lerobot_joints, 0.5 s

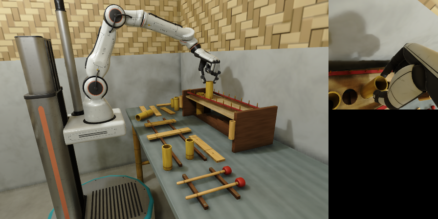R joints -4 16 92 -48 56 46, 716 -33 264, 1 1 -100, 77 -64 0, 22, tips 21 37 176, 21 96 178, 9 64 89, -15 61 79, -32 60 72. Torso joints 418. Base. Camera 111 -1031 434, 28 91 -29, 95 -31 -4
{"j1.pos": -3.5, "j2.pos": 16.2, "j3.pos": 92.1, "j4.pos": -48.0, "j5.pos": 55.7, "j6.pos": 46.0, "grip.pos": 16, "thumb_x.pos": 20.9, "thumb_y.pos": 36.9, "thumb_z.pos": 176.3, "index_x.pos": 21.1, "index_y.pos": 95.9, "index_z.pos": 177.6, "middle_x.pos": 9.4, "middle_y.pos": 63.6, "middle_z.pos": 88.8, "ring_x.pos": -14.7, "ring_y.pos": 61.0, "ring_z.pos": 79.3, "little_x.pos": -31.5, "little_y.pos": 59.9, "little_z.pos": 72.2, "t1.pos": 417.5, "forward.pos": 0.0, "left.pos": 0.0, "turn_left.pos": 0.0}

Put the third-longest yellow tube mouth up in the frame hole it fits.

{"j1.pos": -3.6, "j2.pos": 20.0, "j3.pos": 98.1, "j4.pos": -51.5, "j5.pos": 46.1, "j6.pos": 57.4, "grip.pos": 5, "thumb_x.pos": 22.6, "thumb_y.pos": 60.8, "thumb_z.pos": 170.3, "index_x.pos": 25.2, "index_y.pos": 73.2, "index_z.pos": 171.7, "middle_x.pos": 9.4, "middle_y.pos": 63.7, "middle_z.pos": 88.7, "ring_x.pos": -15.0, "ring_y.pos": 61.4, "ring_z.pos": 78.9, "little_x.pos": -31.0, "little_y.pos": 59.8, "little_z.pos": 72.4, "t1.pos": 417.5, "forward.pos": 0.1, "left.pos": -0.2, "turn_left.pos": 0.0}
